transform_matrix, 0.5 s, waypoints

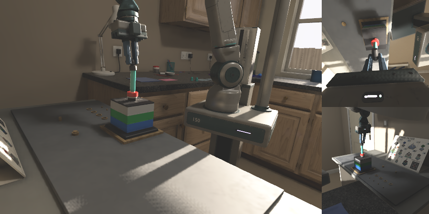R 441 -210 262, 6 22 -97, -97 25 0, 16. Camera 965 258 295, -81 -53 -26, -56 83 7
matrix: -0.242 -0.968 0.060 0.441 -0.943 0.250 0.221 -0.210 -0.229 -0.003 -0.973 0.262; gripper: 0.016

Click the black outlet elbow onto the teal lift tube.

matrix: -0.249 -0.969 0.001 0.442 -0.969 0.249 0.012 -0.203 -0.012 0.002 -1.000 0.257; gripper: 0.009
